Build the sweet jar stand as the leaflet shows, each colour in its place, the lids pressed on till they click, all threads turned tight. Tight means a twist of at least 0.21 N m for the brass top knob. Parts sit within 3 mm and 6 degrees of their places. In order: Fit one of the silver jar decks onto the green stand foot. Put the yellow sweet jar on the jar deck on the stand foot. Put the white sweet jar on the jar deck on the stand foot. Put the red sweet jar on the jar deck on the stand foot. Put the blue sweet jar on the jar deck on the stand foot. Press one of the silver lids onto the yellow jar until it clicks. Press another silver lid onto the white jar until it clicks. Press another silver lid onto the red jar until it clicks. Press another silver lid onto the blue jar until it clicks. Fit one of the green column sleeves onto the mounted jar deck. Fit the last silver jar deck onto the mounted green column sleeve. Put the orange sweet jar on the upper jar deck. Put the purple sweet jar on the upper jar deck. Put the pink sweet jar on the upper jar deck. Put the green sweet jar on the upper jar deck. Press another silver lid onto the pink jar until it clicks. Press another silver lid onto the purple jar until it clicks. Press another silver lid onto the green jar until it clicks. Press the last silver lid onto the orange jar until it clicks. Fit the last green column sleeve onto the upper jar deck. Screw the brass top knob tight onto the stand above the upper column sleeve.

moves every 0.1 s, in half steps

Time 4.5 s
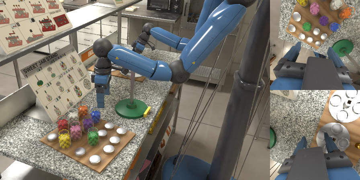C531 R502664623453588491483501599062e598622589 L473644468500600500510500599094e549610473

R534540570493482532500
R536540568493482530500
R536538566493484530500
R535534562492484528500
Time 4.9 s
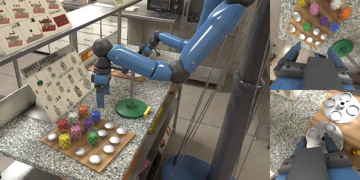C531 R510673639435573479470501595062e600622592 L473644468500600500510500599094e549610473

R533530554493484524500
R522528544494488520500
R511526532495492515500
R500522516496494509500
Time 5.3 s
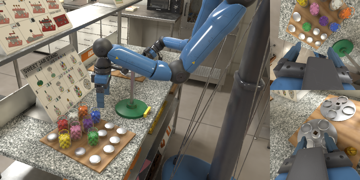C531 R515679649427560469461500592062e597620601 L473644468500600500510500599094e549610473

R492516502
R493510497
hold
hold
